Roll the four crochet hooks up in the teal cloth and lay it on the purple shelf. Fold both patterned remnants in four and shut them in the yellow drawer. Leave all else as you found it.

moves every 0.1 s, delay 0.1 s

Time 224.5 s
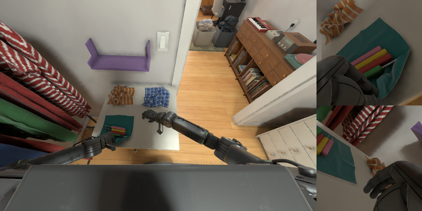C558 R482667330470594516416466543030t513518604i518561605m503561605r489561603l477562591e578619272 L432671292502598482510482402000t513468606i518459605m504459607r489462602l477460592e384587235 E500557

Le514519466
Le519522463
Le525525461
Le524521468
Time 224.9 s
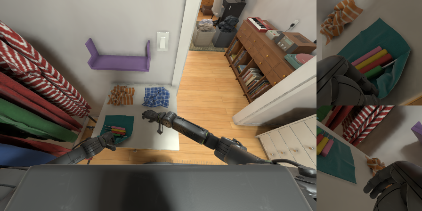C558 R482667330470594516416466543030t513518604i518561605m503561605r489561603l477562591e578619272 L432670293502598483510482402000t513468606i518459605m504459607r489462602l477460592e391595221 E500557

hold
hold
L501501499
hold
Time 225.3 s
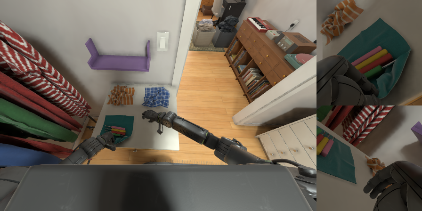C558 R482667330470594516416466543030t513518604i518561605m503561605r489561603l477562591e578619272 L432670293502598483510483402000t513468606i518459605m504459607r489462602l477460592e396599216 E500557

hold
hold
L502502497503501500500
L502504494506501500500
L502507490511502501500
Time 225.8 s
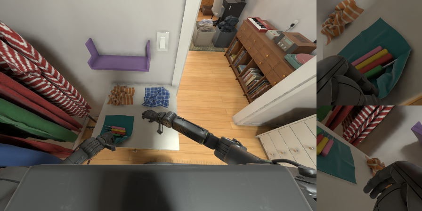C558 R482667330470594516416466543030t513518604i518561605m503561605r489561603l477562591e578619272 L432670292502599484510484402000t513468606i518459605m504459607r489462602l477460592e396599215 E500557

L502509487515503501500
L502510485517503501500
L502511485517503501500
L502511486517503501500
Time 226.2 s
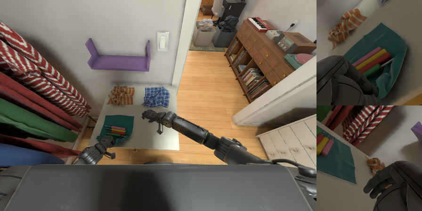C558 R482667330470594516416466543030t513518604i518561605m503561605r489561603l477562591e578619272 L432673290501600499507499400000t513468606i518459605m504459607r489462602l477460592e401599206 E500557

L502511487517502501500
L501511487518501501500
L501511488517501501500
L501509489515501501500
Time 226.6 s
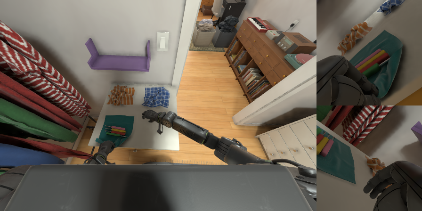C558 R482667330470594516416466543030t513518604i518561605m503561605r489561603l477562591e578619272 L432676286500598520504520402000t513468606i518459605m504459607r489462602l477460592e415600192 E500557

L502507491511501501500
L502505494
L502503496503500500500
L501502498
